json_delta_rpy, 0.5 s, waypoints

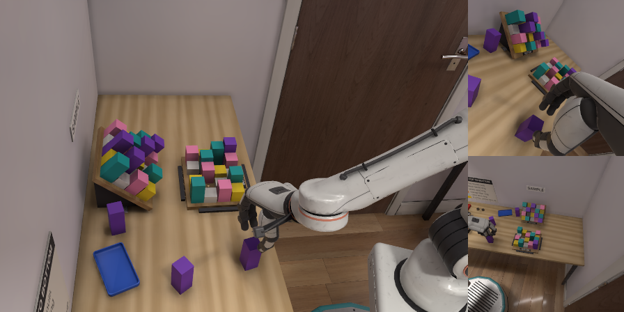R 494 9 116, 2 -3 -100, 59 -81 4, 46, tips 21 32 176, 34 100 178, 9 100 178, -14 57 93, -30 55 85. Base. Camera 512 641 892, 8 -75 -66, -97 -20 12

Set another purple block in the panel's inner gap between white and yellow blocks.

{"arm": {"position": {"x": 0.9, "y": 2.5, "z": -32.8}, "rotation": {"roll": 0.0, "pitch": 0.0, "yaw": -0.5}, "grip": 0.31, "thumb": {"thumb_x": 0.0, "thumb_y": 2.0, "thumb_z": 0.0}, "index": {"index_x": 0.0, "index_y": -3.0, "index_z": 0.0}, "middle": {"middle_x": 0.0, "middle_y": -3.0, "middle_z": 0.0}, "ring": {"ring_x": -0.3, "ring_y": 0.1, "ring_z": -0.7}, "little": {"little_x": 0.4, "little_y": 0.0, "little_z": 0.0}}, "base": {"forward": 0.1, "left": -0.2, "turn_left": 0.0}}
